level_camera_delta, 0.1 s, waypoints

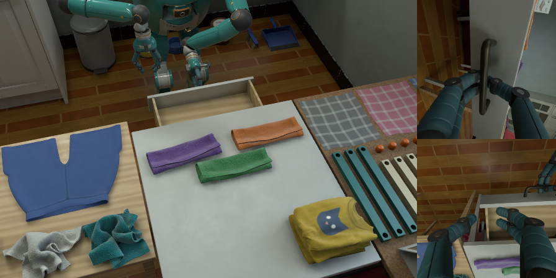R -222 1116 1225, 5 99 -16, 96 0 28, 34, tips 0 -26 145, 12 25 146, -12 25 146. L -6 1285 1277, 25 35 -90, 11 -94 -34, 0, tips 0 1 142, 12 -3 144, -12 -2 145. Base. Camera 1993, 2 79 61, 100 -2 0

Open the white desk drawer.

R500500501500500500499t500500500i500500500m500499500 L496499517501500500500t500481487i500515492m500519489 B501500500
